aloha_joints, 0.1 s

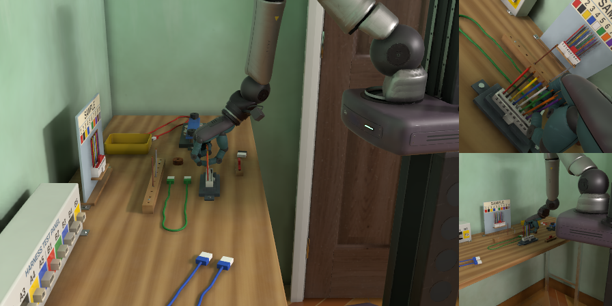R joints 27 51 -11 119 128 42 -161, 459 -175 46, 10 0 -99, 99 9 10, 0, tips 18 40 103, 19 54 107, 7 45 63, -10 43 56, -22 42 51. Torso joints 717. Base. Camera 689 1033 548, -22 -91 -35, -97 23 1
[0.465, 0.898, -0.197, 2.076, 2.229, 0.734, -2.807, 0.00, 0.018, 0.040, 0.103, 0.019, 0.054, 0.107, 0.007, 0.045, 0.063, -0.010, 0.043, 0.056, -0.022, 0.042, 0.051, 0.717, 0.000, 0.000, 0.000]

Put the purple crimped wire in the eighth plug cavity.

[0.462, 0.894, -0.199, 2.080, 2.225, 0.725, -2.802, 0.00, 0.018, 0.039, 0.103, 0.019, 0.055, 0.107, 0.007, 0.045, 0.063, -0.010, 0.043, 0.056, -0.021, 0.042, 0.051, 0.716, 0.000, 0.000, 0.000]
